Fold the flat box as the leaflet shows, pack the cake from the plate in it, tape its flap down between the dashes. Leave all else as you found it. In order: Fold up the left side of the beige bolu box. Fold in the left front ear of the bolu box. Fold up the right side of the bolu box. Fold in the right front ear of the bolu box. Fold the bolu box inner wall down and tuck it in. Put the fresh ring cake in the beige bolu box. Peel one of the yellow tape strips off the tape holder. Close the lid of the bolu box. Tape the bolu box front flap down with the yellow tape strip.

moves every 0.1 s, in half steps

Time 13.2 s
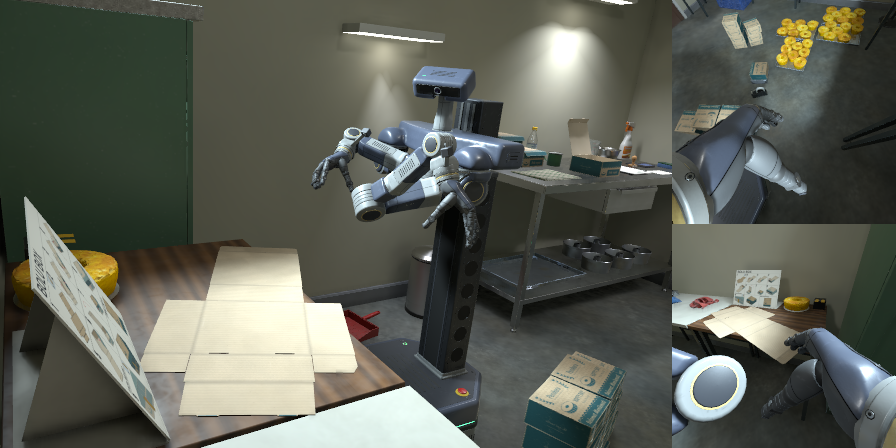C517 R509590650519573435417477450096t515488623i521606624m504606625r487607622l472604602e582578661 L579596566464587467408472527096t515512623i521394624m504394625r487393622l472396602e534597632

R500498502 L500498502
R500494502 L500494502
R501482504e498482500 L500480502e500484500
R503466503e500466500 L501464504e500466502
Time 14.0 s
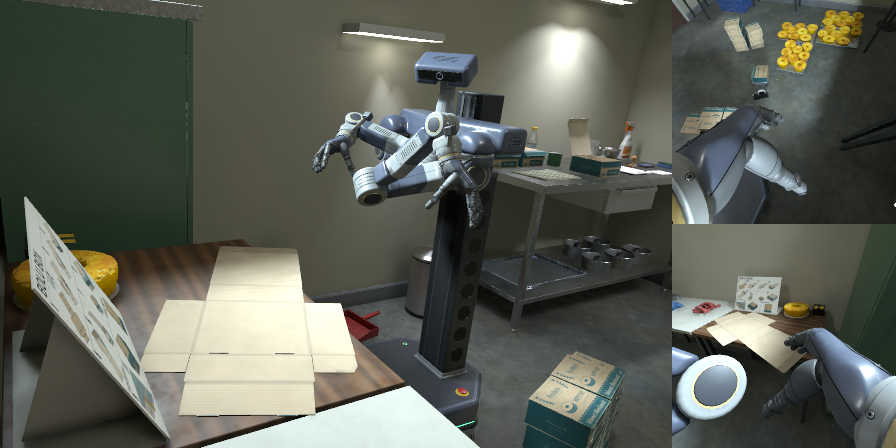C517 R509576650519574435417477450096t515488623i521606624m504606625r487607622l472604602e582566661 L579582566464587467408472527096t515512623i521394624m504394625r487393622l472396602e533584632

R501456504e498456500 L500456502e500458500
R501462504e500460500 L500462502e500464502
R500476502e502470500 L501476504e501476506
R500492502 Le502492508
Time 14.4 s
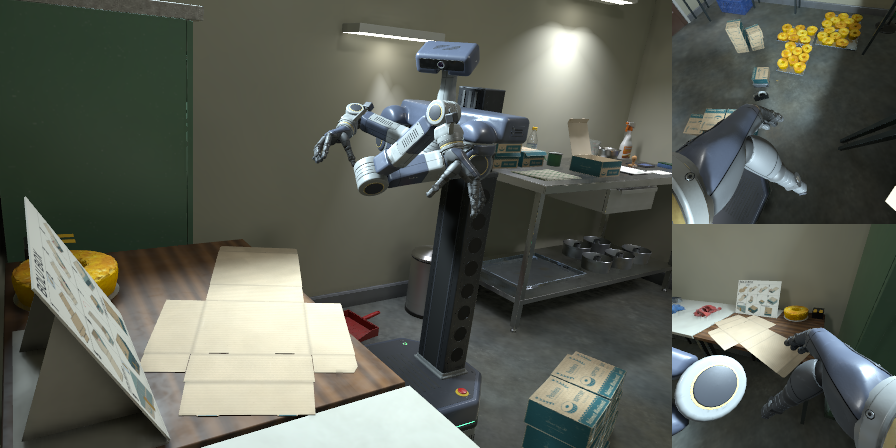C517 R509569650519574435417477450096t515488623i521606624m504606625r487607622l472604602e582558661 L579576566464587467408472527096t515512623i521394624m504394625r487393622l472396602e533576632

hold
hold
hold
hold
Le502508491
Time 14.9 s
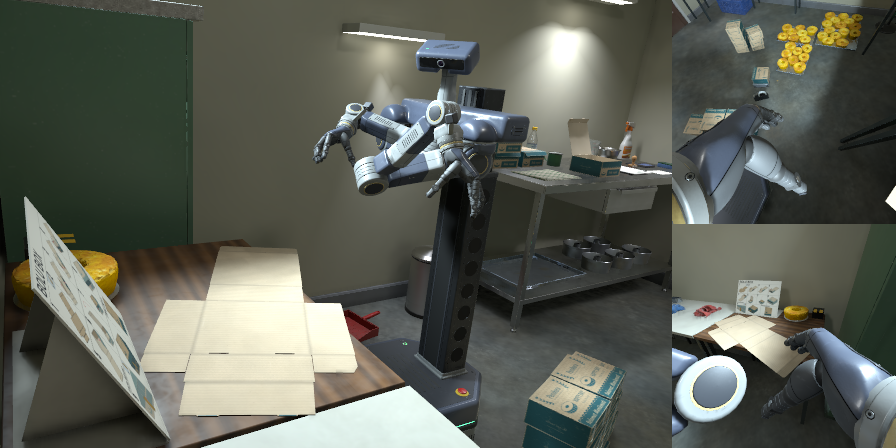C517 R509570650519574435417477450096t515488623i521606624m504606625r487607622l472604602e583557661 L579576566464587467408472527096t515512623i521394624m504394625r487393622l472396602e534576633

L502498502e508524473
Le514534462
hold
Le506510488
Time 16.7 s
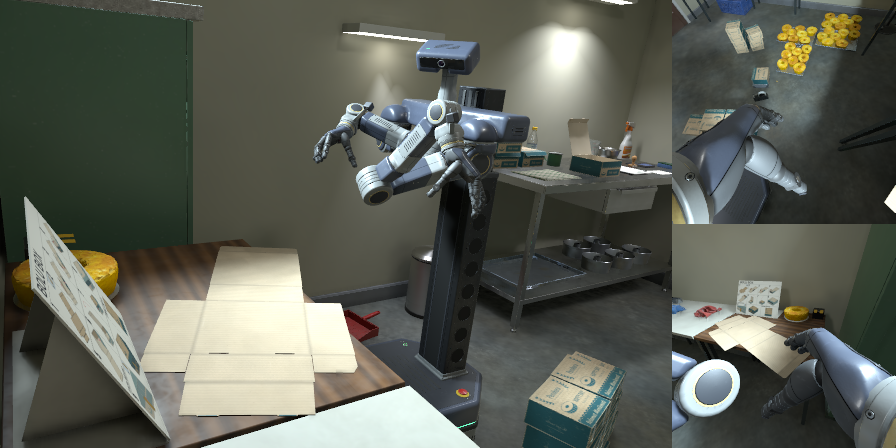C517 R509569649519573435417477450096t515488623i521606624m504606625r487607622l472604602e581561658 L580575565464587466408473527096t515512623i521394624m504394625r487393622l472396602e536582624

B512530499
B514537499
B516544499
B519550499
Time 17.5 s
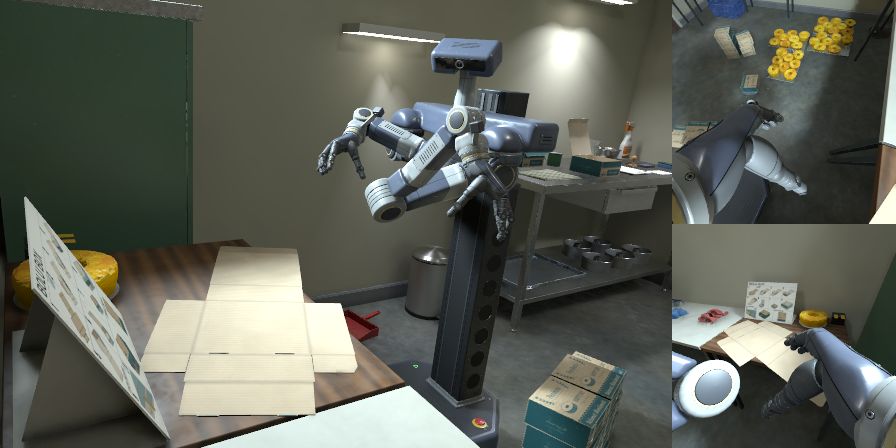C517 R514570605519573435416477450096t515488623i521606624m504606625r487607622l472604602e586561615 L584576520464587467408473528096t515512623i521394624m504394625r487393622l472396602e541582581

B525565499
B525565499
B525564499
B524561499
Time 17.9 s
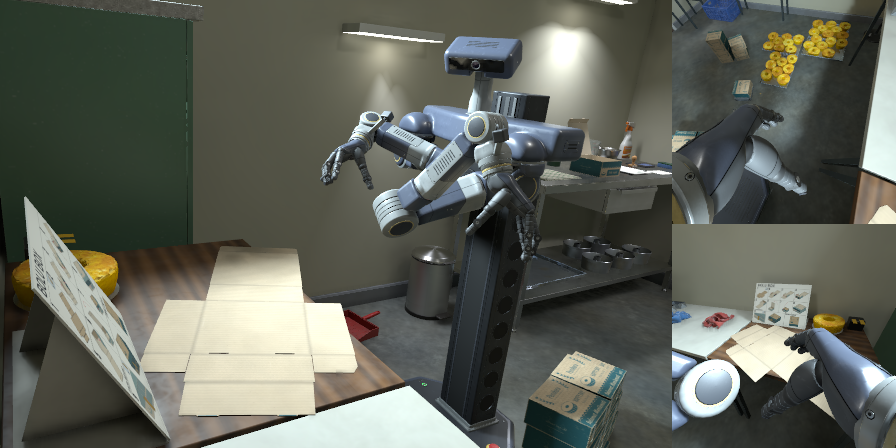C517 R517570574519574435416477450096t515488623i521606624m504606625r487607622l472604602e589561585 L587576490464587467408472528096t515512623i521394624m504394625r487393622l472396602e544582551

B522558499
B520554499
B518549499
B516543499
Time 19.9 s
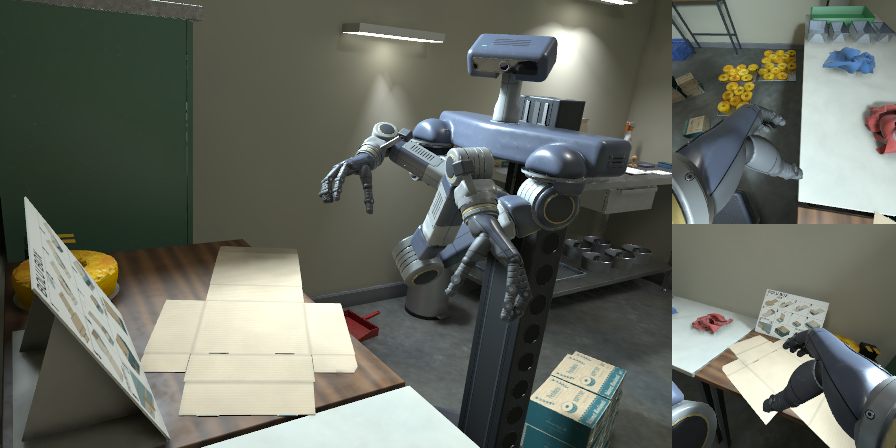C517 R515573536501580440421464450088t515496625i521597625m504600625r488599622l472600604e593569545 L560583440461585465421488560077t515494627i521404627m504400625r488401622l472401605e555599521

R485510507506502519500t500504500i500495500m500495500r500495500l500495502 L401522469484532491500t500508498i500501499m500505500r500505500l500504502
R486512509504502519500t500505500m500495500r500496500l501495502 L401524469484532493500t500501499i500503500m500505500
R486512511506502517500i500496500m500495500r500495500l501494503 L403524469482530494500t500493501i500505501m500502500r500505500l500503501
R485514514506502517500t500504500i500496500m500495500r500496500 L405524470482530492500t501480500i500511501m500505500
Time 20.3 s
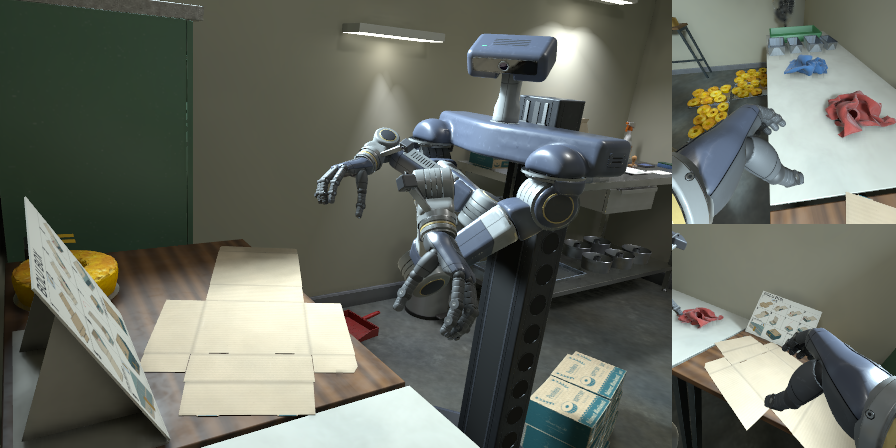C517 R511575538489582444426456449077t515501625i521592625m504594625r488593622l473594607e593576546 L539589433458583464436501577079t515500625i521407626m504405625r488406622l472406607e559605522

R483516516506502517500t500504500i500495500m500495500r500495500l500495502 L405522472482532492500t500497500i500503500m500505500r500505500l500503501
R484518520506502515500t500504500i500496500m500495500r500496500 L408522474482532492500t500501499i500501499m500505500l500502501
R485520524505502513500t500504500i500495500m500495500r500495500l500494501 L411522477482532492500t499501499i500499499r500505500l500504501e508508492
R484522528503502514500t500504500i500496500m500495500r500496500 L414520483482532494500t500484499i500507500m500504500
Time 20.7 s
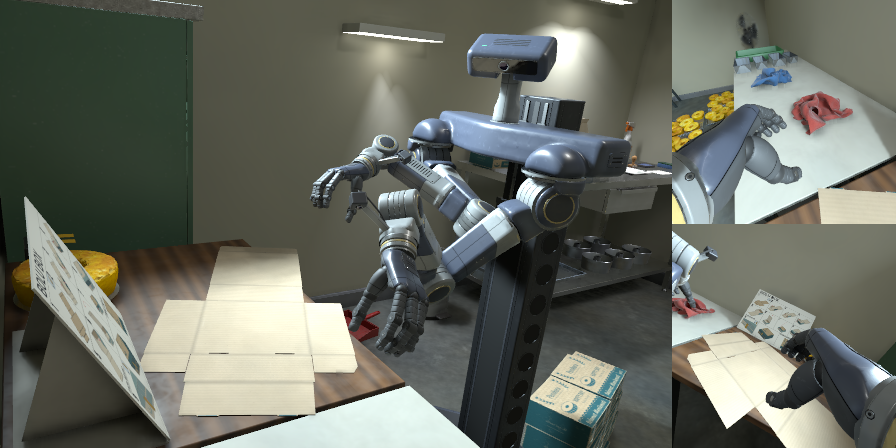C517 R507579542479583448431450448066t515506625i521586625m504587625r488587622l473588609e592583547 L518594427455582464457515589067t515493625i521411625m504410625r488411622l472409609e561608521

R482524531503500514500t500504500i500495500m500495500r500495500l500495500e482522502 L417518488482532494500t500497500i500505500m500505500r500505500l500505501
R483526533505500513500t500504500i500496500m500495500r500496500e480522503 L420518492482532492500t500501500i500504500m500505500l500503500
R483528535505502511500t500504500i500495500m500495500r500495500l500496500e477524505 L421518494482532492500t500498500i500502500m500502500r500505500l500505500
R482530539504502509500t500504500i500496500m500495500r500496500l500497500e472528504 L425516497482530492500t501487499i500505500m500502500l500503500
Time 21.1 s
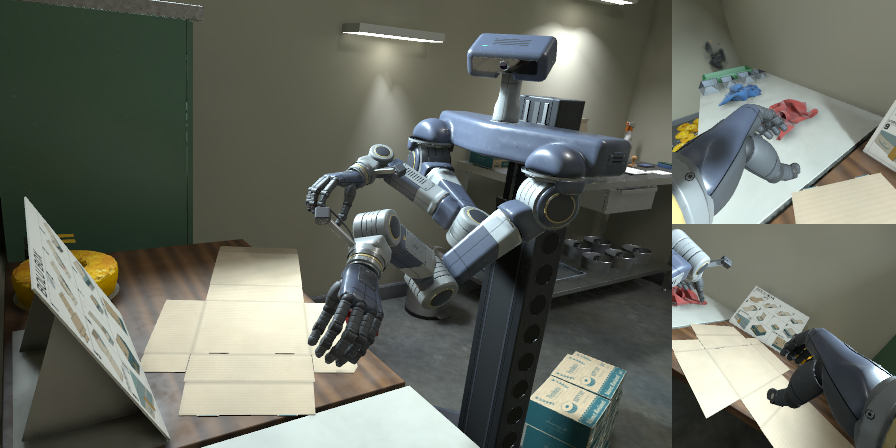C517 R503585549471582451435445447056t515510625i521581625m504581625r488582622l473583609e588588548 L500599425451580465480528594056t515487625i521417626m504415625r488417622l473415609e562610518

R481532541502500510500t500504500i500495500m500495500r500495500l500496500e466528504 L429514502482532492500t500497500m500505500r500505500l500504500
R482536545502500510500t500504500i500496500m500495500r500496500l500496500e463526507 L432514507482532492500i500504500
R482538547504500507500t500504500i500495500m500495500r500495500l500496500 L435514511482532492500t499503500i500504500m500505500r500505500l500505500
R481538550503502505500t500504500i500496500m500496500r500495500l500496500 L438512514482532492500m500505500
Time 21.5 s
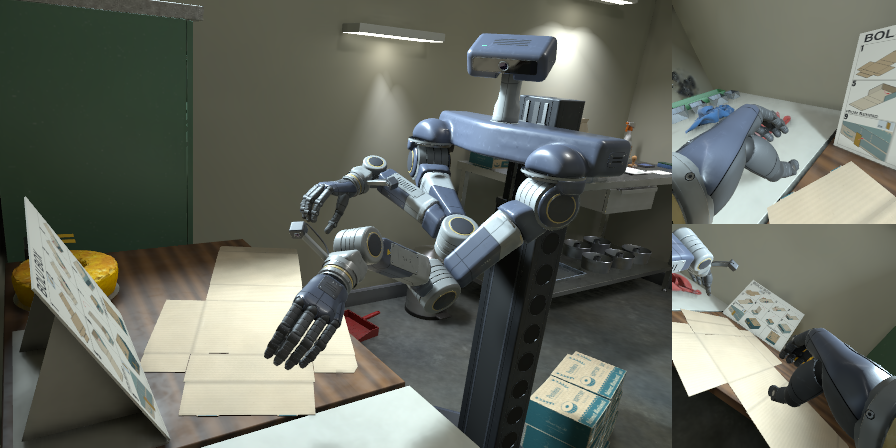C517 R498593558465581453439442446045t515515625i521575625m504575625r488576622l473578609e580594550 L485602426448579467504541591047t515483625i521422626m504420625r488422622l472420609e563610515

R481540552501502506500t500505500i500495500m500495500r500495500l500496500 L440512518482532492500t500494499i500503499m500501499r500505500l500505500
R481540553501500506500t500505500i500496500m500496500r500496500l500496500 L443512521482532492500t501482496i500509498m500504499
R481540553501500506500t500505500i500495500m500495500r500495500l500496500e448526514 L447510527484532491500t500496500i500505500m500505500r500505500l500505500
R480542554504500507500t500505500i500496500m500496500r500496500l500495500e450524516 L449510530484532491500t500500501m500504501
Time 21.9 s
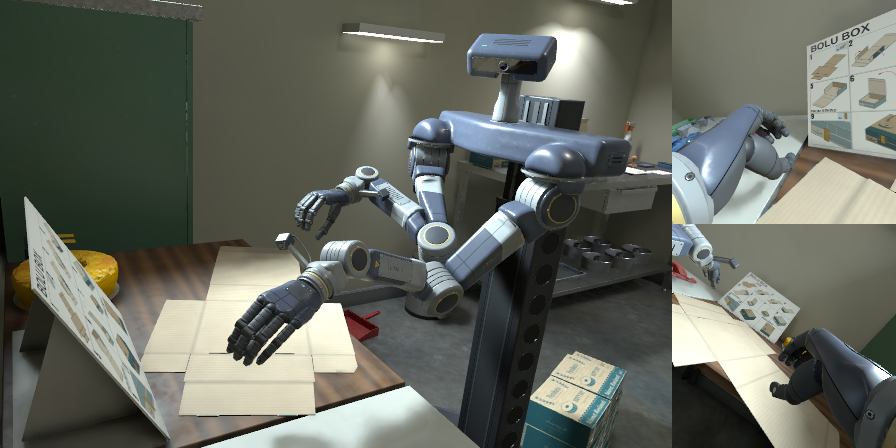C517 R494602569461580455441440445034t515521625i521570625m504569625r488570622l473573609e570600553 L472605430446578469528551581028t515471622i521430624m504425625r488427622l472425609e564610512

R481542552504500507500t500505500i500495500m500495500r500495500l500495500 L452508532482532492500t500503502i500502501m500504501r500505500l500505500
R481540553501502506500t500505500i500496500m500496500r500496500l500495500e462536531 L454510533482532492500i500503500m500505500
R483536549501502506500t500505500e477550542 L452510534484532491500t500496500i500505500m500505500r500505500l500505500
R489522531m500499500e491538533 L450508534484532493500i500504500m500505500
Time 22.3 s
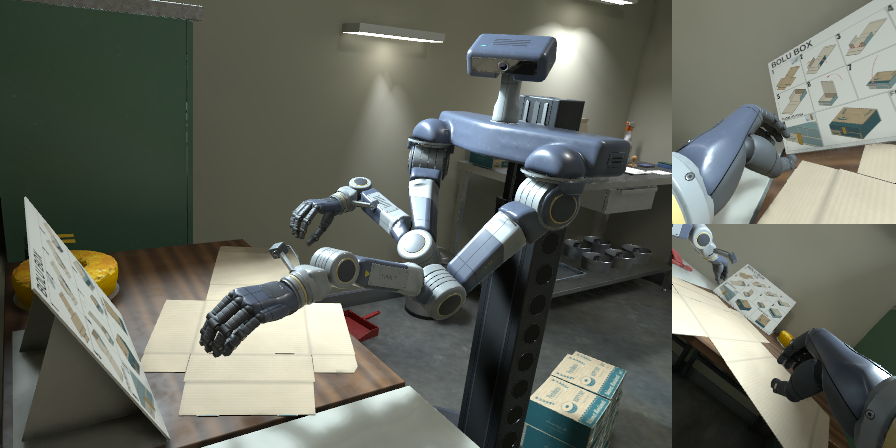C517 R489610580457579456444438445023t515526625i521564626m504564625r488565622l472567609e562609559 L461608437444578472550558565027t515474624i521433625m504431625r488432622l472430609e564610508

R498508511t500508498i500495499m500497499 L452508534484532493500t500496499i500502500m500501500r500504500l500504500
Rt499502500i500499500m500499500 L452510534484532491500t501484496i500507498m500504499r500503500l500503500
L452510534484532491500t500497500i500505500m500505500r500505500l500505500
L452508534484532491500t500500501
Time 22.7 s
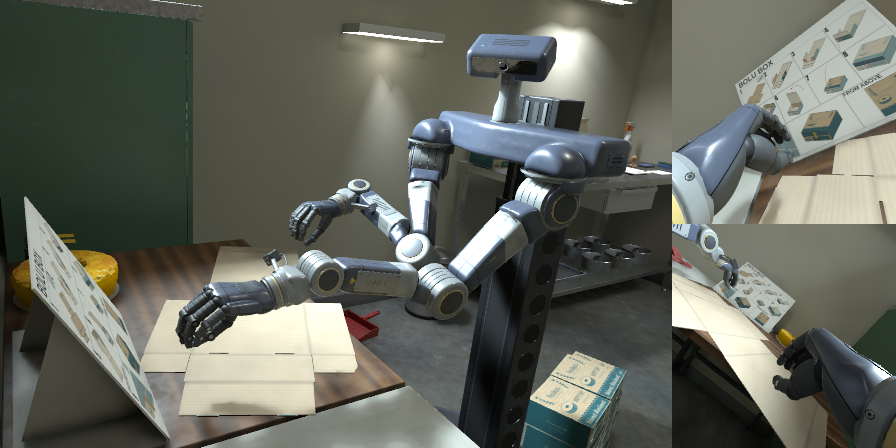C517 R489611582456579457444438445017t515530624i521562625m504563625r488565622l472566609e562610561 L449610445443579476566561543010t516463622i521439624m504435625r488437622l472435609e563607502

Ri500501500m500501500 L456508531484530493500t499503502i500501501m500504500
L473504518489518496500t500498500i500501500m500501500
Lt501487496i500507498m500504499
L503496503500502500500t500497499i500502499m500501499
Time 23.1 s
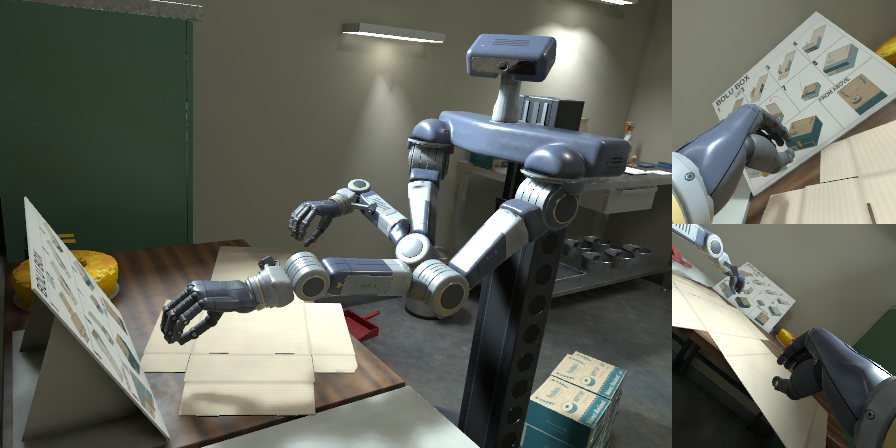C517 R489611582456579457444438445019t515529625i521563625m504564625r488565622l472566609e562610561 L443612448443579477574562528007t515463623i521442625m504439625r488440622l472438609e562603497

Lt501493498i500505499m500503499
Lt500504502i500498501m500500501
R500500502 Lt500497499i500501500m500501500
Lt499507502i500496501m500499501
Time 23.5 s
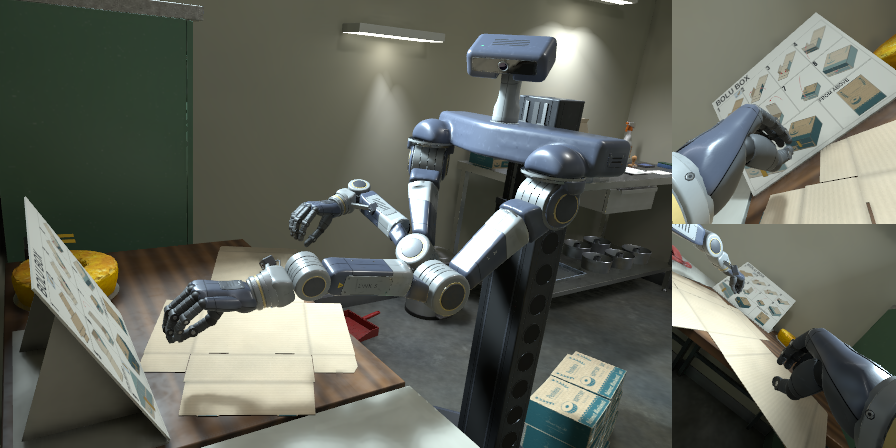C517 R489611582456579457444438445019t515529625i521563625m504564625r488565622l472566609e562610561 L443612449443579478574561528002t516459622i521444624m504441625r488440622l472438609e562603497

hold
L503496503
hold
hold
hold
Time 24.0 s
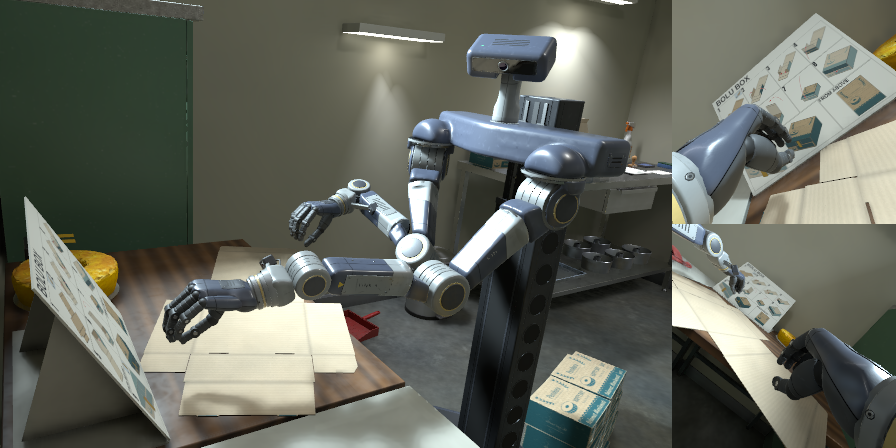C517 R489611582456579457444438445019t515529625i521563625m504564625r488565622l472566609e562610561 L443611449443579478574561528010t515466624i521441625m504440625r488440622l472438609e562603497

R502520500 L500520498
R502542500 L497542495
R502552500 L495550495
R502548500 L495546495
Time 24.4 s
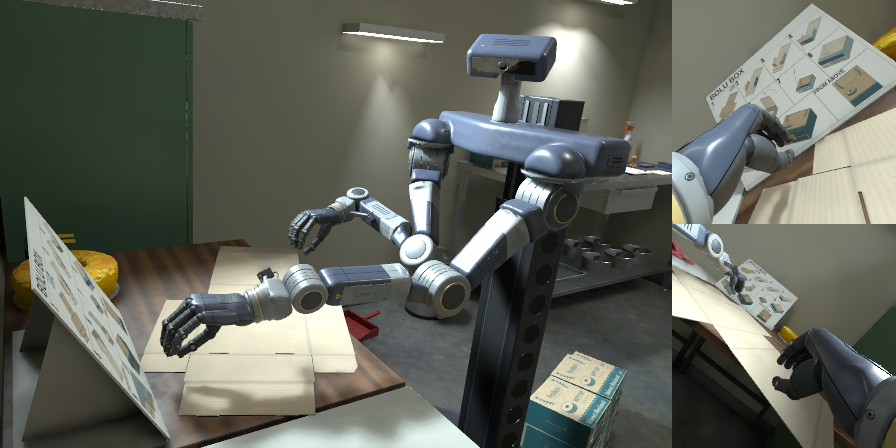C517 R489619581456579457444438445019t515529625i521563625m504564625r488565622l472566609e565611561 L442619448443579478574561528010t515466624i521441625m504440625r488440622l472438609e562603496

R504542499 L497542497
R504536501 L498536498
R502530502 L500528500
R498524502 L503522503
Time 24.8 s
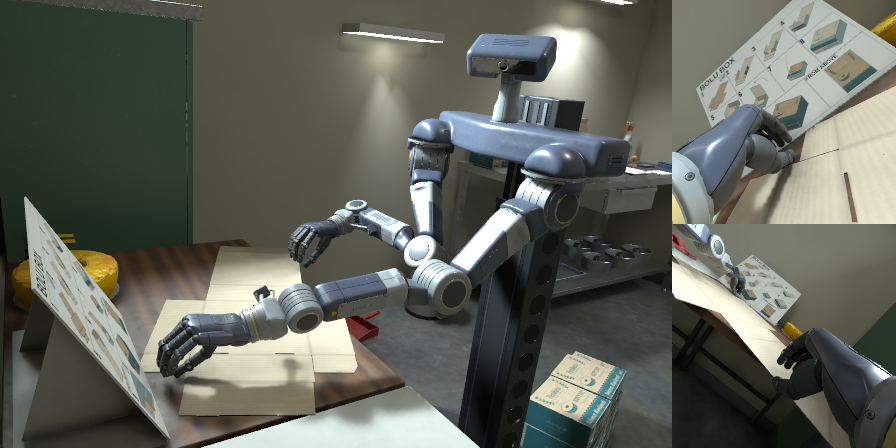C517 R489627581456579457444438445019t515529625i521563625m504564625r488565622l472566609e568611561 L441627447443579478574561528010t515465624i521441625m504440625r488440622l472438609e562601494

R492514508 L513512513
R485504514e478510511 L523508521
R480500521e471514517 L531506526500498500500t500505502
R479498525e470518523 L537504526500496500500t500507502
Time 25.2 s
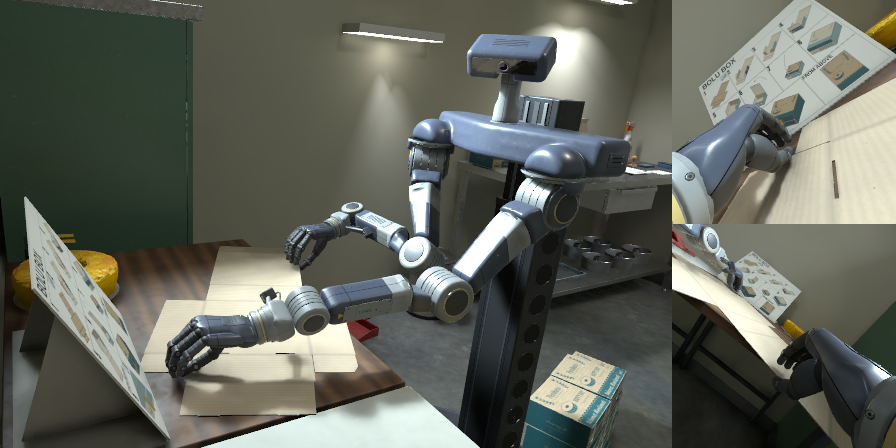C517 R486629584456579457444438445019t515529625i521563625m504564625r488565622l472566609e564613563 L445628450442578477573562528005t515461623i521441625m504440625r488440622l472438609e566608499

R477498532e466520530 L543504527502494498500t500508502
R474498539 L547504528502494498500t500509502
R473500543 L550506530500494498500t500509502
R473500543 L552506529500492498500t500510502
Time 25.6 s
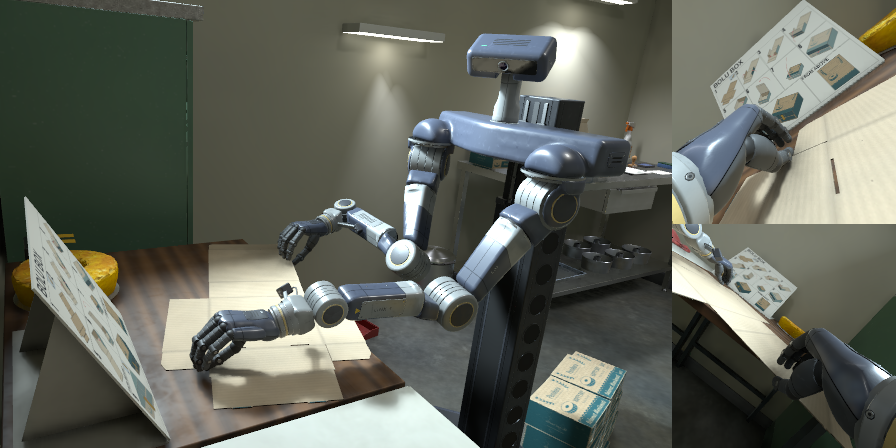C517 R480629592456579457444438444019t515529625i521563625m504564625r488565622l472566609e557618570 L454628456443578475572562531007t515462623i521441625m504440625r488440622l472438609e572617508

R471498542e470526548 L556506530502492498500
R471498542e480530554 L557506532502492498500t500511503
R472500539 L557508532500494498500
R474500537 L555508533500494498500t500511503
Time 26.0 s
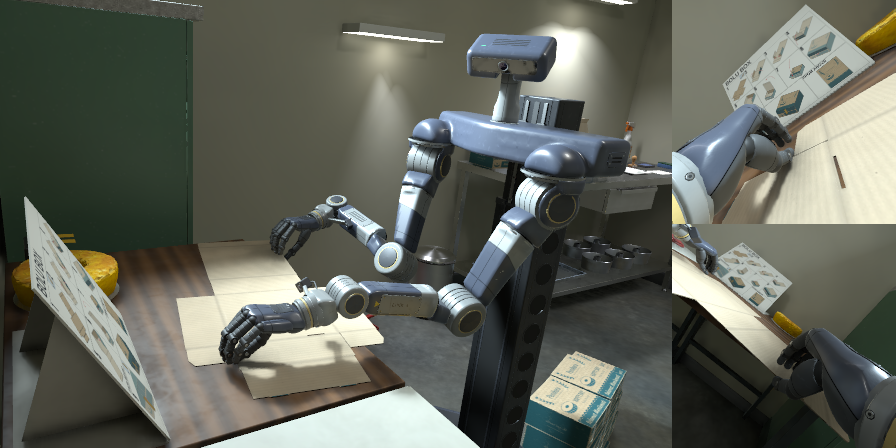C517 R474629601457579456444438444019t515529625i521563625m504564625r488565622l472566609e551623581 L465628462444578472570562535008t515463624i521441625m504440625r488440622l472438609e581625517

R473498535 L555508533502492498500
R474498531 L553508533502492498500t499512502
R476498528 L550510532502494498500t499512502
R481498525 L543504527502494498500t499513502
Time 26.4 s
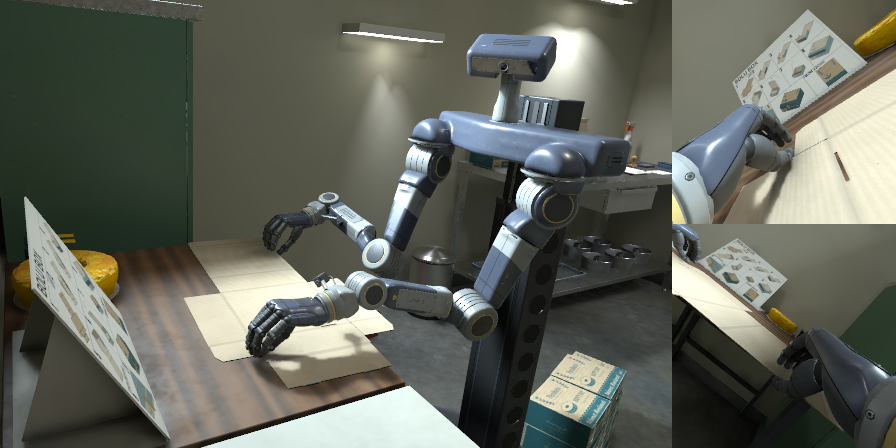C517 R468629608457579456444438444019t515529625i521563625m504564625r488565622l472566609e543623587 L475628469445578470568563538008t515464624i521441625m504440625r488440622l472438609e590629523

R496494519 L524480517
R513490511500498500500e501506514 L502456510501500496500t499516501i500497500m500498500r500497500l500497500
R519488504502494500500e508510519 L490454509503502495500t500508500
R520488497502488500500t500501500m500499500r500499500l500499500e506510519 L488472509505504495500t501498499i500496500m500496500r500496500l500496500
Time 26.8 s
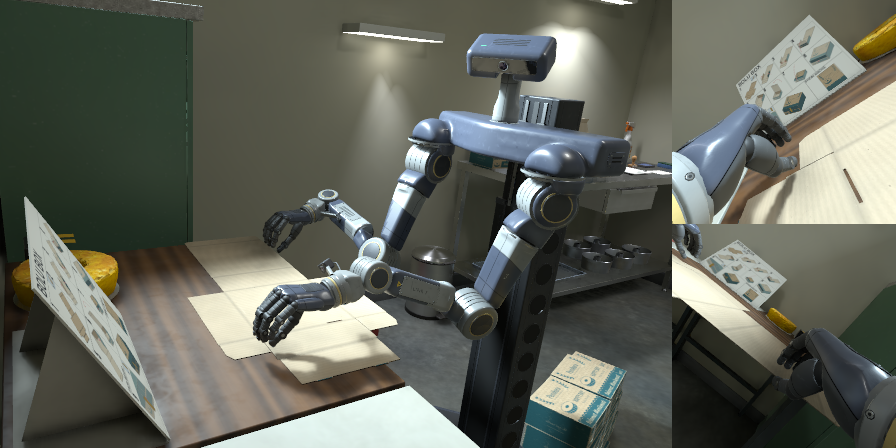C517 R469628611458579456445439443019t515529625i521563625m504564625r488565622l472566609e542624590 L477621472448580470569560540024t514478626i521438625m504439625r488438622l472436609e588629524

R519488492500484500500e505510521 L486488511507506494500t501494499i500497500m500496500r500497500l500497500
R516490488500482500500t500502500m499500500e504512526 L486492509509506494500t500496499i500495500m500495500r500496500l500496500
R515492486502482500500t500501500e504512526 L486494509509506494500t500499499m500496500r500496500l500496500
R515490484502480500500i500499500m500499500e501510524 L484496512507508494500t500502500i500496500m500496500r500496500l500496500
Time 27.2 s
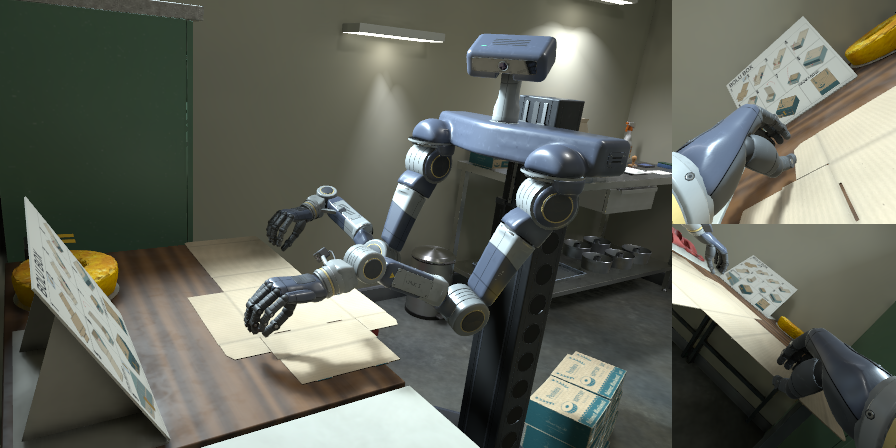C517 R472626608464580452453440436017t515531625i521563625m504563625r488564622l472565609e543626596 L473620475450584477574554540025t515473625i521434625m504433625r488433622l472431609e583626523

R515490484502480500500e500506525 L484496512507508494500t500504500i500496500m500496500r500496500l500496500
R515490486502482500500r500499500e499504523 L486496511508506492500i500496500r500496500l500496500
R515490486500482500500e499504521 L486494511509506494500t500505500i500495500m500496500r500495500l500495500
R515490484500480500500t500501500l500499500e497504521 L484494512507506494500t500503500i500497500r500497500l500497500
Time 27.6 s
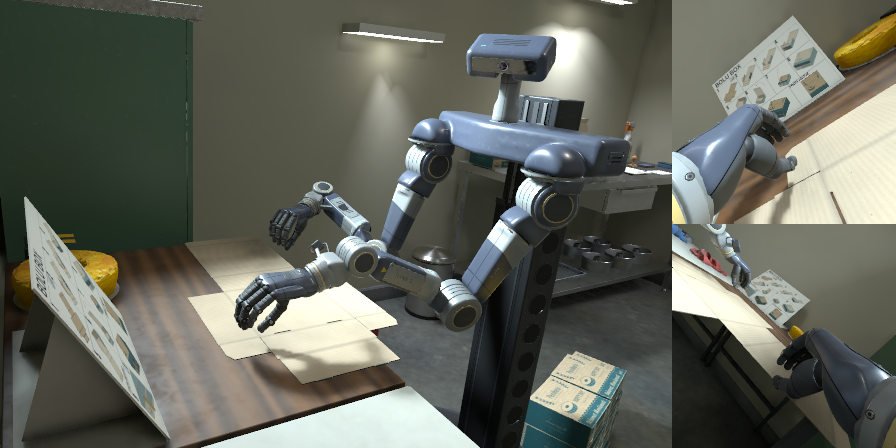C517 R475624605471581448462441429016t515531625i521562625m504562625r488563622l472565609e543628600 L470619478454587485578548539033t515477625i521429625m504429625r488428622l472426609e578623521

R515490484502482500500e501506524 L484496512507508494500t500505500i500495500m500495500r500496500l500495500
R516490482502482498500i500499500e506508525 L484494512507508494500t500503500i500497500l500497500
R518492479502484498500e511508522 L486496511509506494500t500506500i500495500m500494500r500495500l500495500
R519494477500486500500e514508515 L486496509509506494500t500503500i500498500m500497500r500497500l500497500
